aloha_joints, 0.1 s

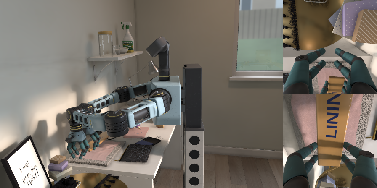R joints 80 -15 -87 49 -101 88 74, 486 121 83, 0 0 -100, -98 18 0, 59, tips 19 -36 131, 19 39 131, -19 37 131, -19 -39 131. L joints 80 58 -84 99 -96 88 30, 488 279 108, 0 0 -100, 98 -18 0, 21, tips 19 19 131, 19 -19 131, -19 -19 131, -19 19 131. Torso joints 600. Base. Camera 8 1431 693, 12 -97 -23, -99 -12 -4
[1.397, 1.017, -1.466, 1.729, -1.668, 1.539, 0.528, 0.19, 0.019, 0.019, 0.131, 0.019, -0.019, 0.131, -0.019, -0.019, 0.131, -0.019, 0.019, 0.131, 1.390, -0.253, -1.517, 0.858, -1.768, 1.533, 1.289, 0.53, 0.019, -0.036, 0.131, 0.019, 0.039, 0.131, -0.019, 0.037, 0.131, -0.019, -0.039, 0.131, 0.600, 0.000, 0.000, 0.000]

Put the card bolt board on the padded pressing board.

[1.397, 1.018, -1.466, 1.729, -1.668, 1.538, 0.527, 0.20, 0.019, 0.019, 0.131, 0.019, -0.019, 0.131, -0.019, -0.019, 0.131, -0.019, 0.019, 0.131, 1.381, -0.252, -1.524, 0.856, -1.775, 1.516, 1.287, 0.40, 0.019, -0.023, 0.129, 0.019, 0.014, 0.127, -0.019, 0.013, 0.127, -0.019, -0.012, 0.126, 0.600, 0.000, 0.000, 0.000]
